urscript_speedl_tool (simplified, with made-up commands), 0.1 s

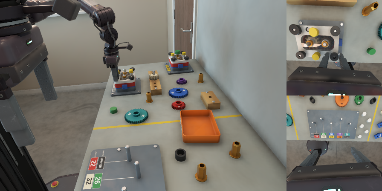R -180 156 253, 0 100 0, 14 0 -99, 110. L -171 381 887, 0 100 0, -2 0 -100, 33. Base. Camera 470, -4 49 87, 100 9 0

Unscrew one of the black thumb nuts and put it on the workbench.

right: speedl(in_tool([0.000, 0.000, 0.000, 0.00, 0.00, 0.00]), a=5)
right: rq_move(0)
left: speedl(in_tool([-0.003, -0.002, -0.003, -0.01, -0.01, 2.28]), a=5)
left: rq_move(177)
set_base([0.000, 0.000, 0.00])
